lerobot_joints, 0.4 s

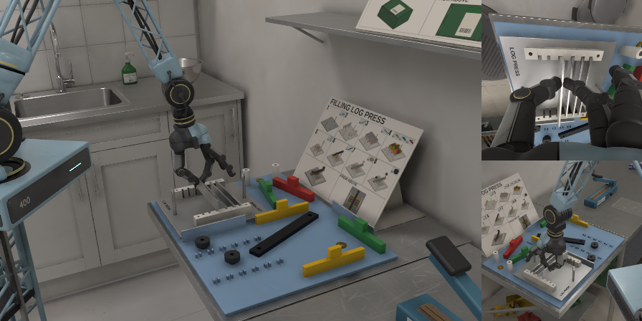R joints -54 28 -9 130 17 14 -8, 422 383 899, 10 11 -99, 77 62 15, 0, tips 0 -11 175, 30 95 177, 0 10 178, -30 95 176. Torso joints 523. Camera 896 -881 1489, -24 90 -37, 97 24 -4
{"j1.pos": -54.2, "j2.pos": 28.3, "j3.pos": -8.8, "j4.pos": 129.8, "j5.pos": 17.1, "j6.pos": 14.3, "j7.pos": -8.4, "grip.pos": 0, "thumb_x.pos": 0.0, "thumb_y.pos": -10.9, "thumb_z.pos": 175.1, "index_x.pos": 30.3, "index_y.pos": 94.6, "index_z.pos": 176.5, "middle_x.pos": 0.0, "middle_y.pos": 9.9, "middle_z.pos": 178.0, "ring_x.pos": -30.3, "ring_y.pos": 94.7, "ring_z.pos": 176.2, "t1.pos": 522.9}

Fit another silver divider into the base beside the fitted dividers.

{"j1.pos": -56.6, "j2.pos": 29.0, "j3.pos": -10.7, "j4.pos": 129.7, "j5.pos": 16.4, "j6.pos": 13.9, "j7.pos": -7.0, "grip.pos": 0, "thumb_x.pos": 0.0, "thumb_y.pos": 17.8, "thumb_z.pos": 158.4, "index_x.pos": 30.3, "index_y.pos": 94.3, "index_z.pos": 176.7, "middle_x.pos": 0.0, "middle_y.pos": -35.6, "middle_z.pos": 146.5, "ring_x.pos": -30.3, "ring_y.pos": 95.7, "ring_z.pos": 176.2, "t1.pos": 522.9}
